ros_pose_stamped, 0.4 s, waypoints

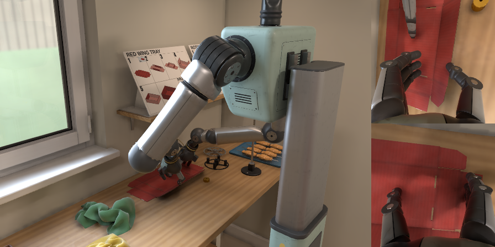R 585 -156 21, 51 6 -86, 23 -97 7, 126, tips 0 -77 144, 23 73 147, 0 73 147, -23 77 145. L 477 -7 58, 32 -40 -86, -95 -12 -29, 52, tips 0 37 146, 23 -33 146, 0 -33 146, -23 -33 146. Base. Camera -466 955 757, 64 -71 -31, -74 -67 0
right_pose: {position: {x: 0.5850, y: -0.1556, z: 0.0213}, orientation: {x: 0.956, y: 0.121, z: 0.267, w: 0.001}}
right_gripper: {position: 0.1261}
right_thumb: {thumb_x: 0.0000, thumb_y: -0.0772, thumb_z: 0.1441}
right_index: {index_x: 0.0230, index_y: 0.0729, index_z: 0.1472}
right_middle: {middle_x: 0.0000, middle_y: 0.0732, middle_z: 0.1472}
right_ring: {ring_x: -0.0230, ring_y: 0.0771, ring_z: 0.1453}
left_pose: {position: {x: 0.4768, y: -0.0067, z: 0.0583}, orientation: {x: 0.702, y: -0.661, z: 0.262, w: 0.038}}
left_gripper: {position: 0.0515}
left_thumb: {thumb_x: 0.0000, thumb_y: 0.0366, thumb_z: 0.1455}
left_index: {index_x: 0.0230, index_y: -0.0325, index_z: 0.1465}
left_middle: {middle_x: 0.0000, middle_y: -0.0326, middle_z: 0.1464}
left_ring: {ring_x: -0.0230, ring_y: -0.0331, ring_z: 0.1463}
base: {forward: 0.0000, left: 0.0000, turn_left: 0.000}

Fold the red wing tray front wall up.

right_pose: {position: {x: 0.5784, y: -0.1559, z: -0.0040}, orientation: {x: 0.957, y: 0.133, z: 0.256, w: 0.017}}
right_thumb: {thumb_x: 0.0000, thumb_y: -0.0751, thumb_z: 0.1451}
right_index: {index_x: 0.0230, index_y: 0.0739, index_z: 0.1472}
right_middle: {middle_x: 0.0000, middle_y: 0.0725, middle_z: 0.1472}
right_ring: {ring_x: -0.0230, ring_y: 0.0724, ring_z: 0.1472}
left_pose: {position: {x: 0.4773, y: -0.0088, z: 0.0649}, orientation: {x: 0.704, y: -0.658, z: 0.267, w: 0.035}}
left_gripper: {position: 0.0368}
left_thumb: {thumb_x: 0.0000, thumb_y: 0.0219, thumb_z: 0.1424}
left_index: {index_x: 0.0230, index_y: -0.0326, index_z: 0.1465}
left_middle: {middle_x: 0.0000, middle_y: -0.0332, middle_z: 0.1462}
left_ring: {ring_x: -0.0230, ring_y: -0.0332, ring_z: 0.1462}
base: {forward: 0.0000, left: 0.0002, turn_left: 0.000}
